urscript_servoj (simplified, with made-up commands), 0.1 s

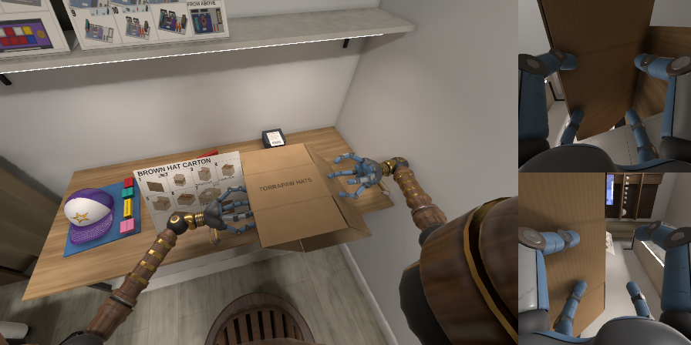R joints 76 47 -74 56 130 -114 -59, 543 -443 197, -7 100 1, 70 5 71, 121, tips 0 -66 178, 75 0 179, 0 75 179, -68 3 179. L joints 86 28 -116 97 119 -55 -52, 515 -44 131, 8 -100 0, -71 -6 -71, 128, tips 0 75 179, 71 3 178, -1 -73 179, -74 0 179. Torso joints 415. Base. Camera 109 -16 873, 61 -11 -78, -18 -98 0
right: servoj([1.3241, 0.8144, -1.2910, 0.9859, 2.2749, -1.9971, -1.0281])
right: rq_move(97)
right: set_thumb([0.000, -0.066, 0.178])
right: set_index([0.075, 0.000, 0.179])
right: set_middle([0.000, 0.075, 0.179])
right: set_ring([-0.068, 0.003, 0.179])
left: servoj([1.4993, 0.4890, -2.0293, 1.6966, 2.0803, -0.9569, -0.9062])
left: rq_move(88)
left: set_thumb([0.000, 0.075, 0.179])
left: set_index([0.071, 0.003, 0.178])
left: set_middle([-0.001, -0.073, 0.179])
left: set_ring([-0.074, 0.000, 0.179])
set_torso([0.415])
set_base([0.000, 0.000, 0.0000])

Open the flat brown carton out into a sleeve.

right: servoj([1.3295, 0.7985, -1.2962, 0.9953, 2.2681, -1.9903, -1.0352])
right: rq_move(47)
right: set_thumb([0.000, -0.105, 0.176])
right: set_ring([-0.094, -0.010, 0.177])
left: servoj([1.4937, 0.4944, -2.0348, 1.7164, 2.0664, -0.9339, -0.8863])
left: rq_move(81)
left: set_thumb([0.000, 0.075, 0.178])
left: set_index([0.082, -0.004, 0.179])
left: set_middle([0.004, -0.077, 0.179])
